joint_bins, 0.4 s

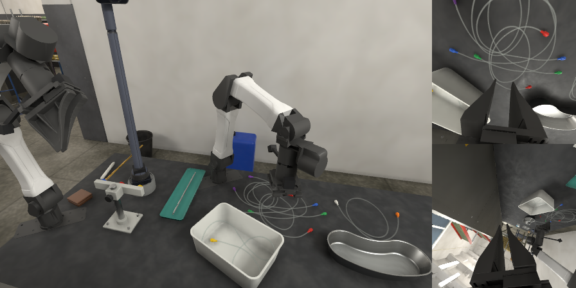R joints 48 -14 66 80 103 -32, 282 -143 371, 64 39 -66, -76 38 -52, 11. L joints -16 7 101 71 88 -41, 320 398 103, 3 -2 -100, 42 91 -1, 31. Camera 777 -7 602, -81 33 -49, 38 92 0

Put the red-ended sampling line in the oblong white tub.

128 128 128 128 128 128 38 71 128 150 101 128 135 105
